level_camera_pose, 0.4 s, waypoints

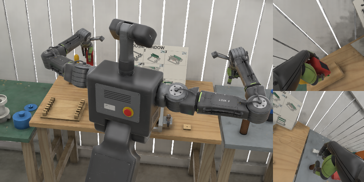R 491 833 1471, 0 100 1, 38 -1 93, 10, tips 18 29 106, 18 65 108, 6 43 74, -10 40 66, -21 39 60. L -264 960 1950, 0 100 -2, 0 -2 -100, 36, tips 16 -22 124, 22 -73 125, 5 -73 125, -13 -67 121, -27 -69 109. Base. Camera 1134, 2 52 85, 100 -3 0
R623708618500600501538499593010t500500500i500500500m500500500r500500500l500500500 L434740737500600498500498400036t500500500i500500500m500500500r500500500l500500500 B500500500

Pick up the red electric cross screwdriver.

R623708618500600501538499593009i500500499 L434735738500600498500498400021t502468489i499519495m500511497r500504499l500499500
